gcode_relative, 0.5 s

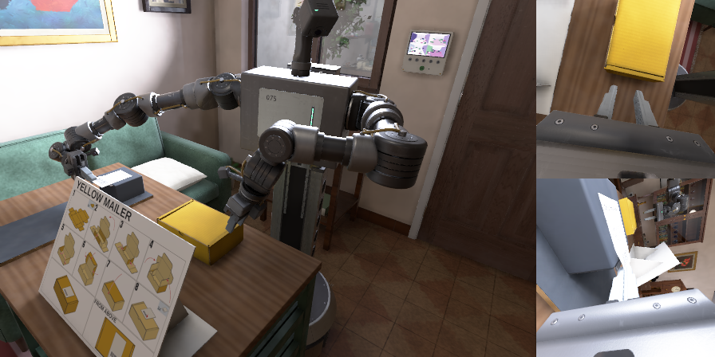R 419 -593 91, 25 95 -19, 5 18 98, 0. L 493 16 136, -9 -41 -91, -98 21 0, 30. Base. Camera 1102 347 629, -83 -33 -46, -39 92 4

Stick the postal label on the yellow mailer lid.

T1 G91 G1 X16.2 Y-4.0 Z30.9
M100 (base) 0.1 0.0 0.0
